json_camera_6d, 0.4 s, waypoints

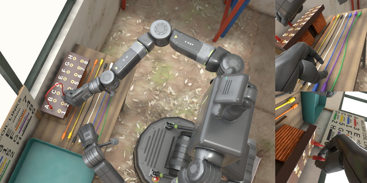R -322 16 1392, -88 -18 44, -35 86 -36, 2, tips 15 35 125, 16 58 126, 7 45 63, -10 42 56, -22 41 51. L -204 186 1456, 2 13 99, 44 89 -12, 9, tips 15 -31 125, 15 -64 126, 6 -44 74, -10 -40 66, -21 -39 59. Base. Camera 1509, 10 -34 -94
{"right": {"position": [-0.322, 0.016, 1.392], "rotation": [0.312, 0.469, 0.826, -0.353, 0.865, -0.358], "gripper": 0.002, "thumb": [0.015, 0.035, 0.125], "index": [0.016, 0.058, 0.126], "middle": [0.007, 0.045, 0.063], "ring": [-0.010, 0.042, 0.056], "little": [-0.022, 0.041, 0.051]}, "left": {"position": [-0.204, 0.186, 1.456], "rotation": [0.900, -0.434, 0.039, 0.435, 0.892, -0.121], "gripper": 0.009, "thumb": [0.015, -0.031, 0.125], "index": [0.015, -0.064, 0.126], "middle": [0.006, -0.044, 0.074], "ring": [-0.010, -0.040, 0.066], "little": [-0.021, -0.039, 0.059]}, "base": [0.000, 0.000, 0.000]}

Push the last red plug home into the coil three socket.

{"right": {"position": [-0.320, 0.011, 1.397], "rotation": [0.292, 0.543, 0.787, -0.341, 0.828, -0.444], "gripper": 0.000, "thumb": [0.016, 0.048, 0.121], "index": [0.018, 0.045, 0.122], "middle": [0.007, 0.045, 0.063], "ring": [-0.011, 0.042, 0.056], "little": [-0.021, 0.041, 0.052]}, "left": {"position": [-0.204, 0.186, 1.456], "rotation": [0.900, -0.434, 0.039, 0.435, 0.892, -0.122], "gripper": 0.009, "thumb": [0.015, -0.031, 0.125], "index": [0.015, -0.065, 0.126], "middle": [0.006, -0.043, 0.073], "ring": [-0.010, -0.041, 0.065], "little": [-0.021, -0.039, 0.059]}, "base": [0.000, 0.000, 0.000]}
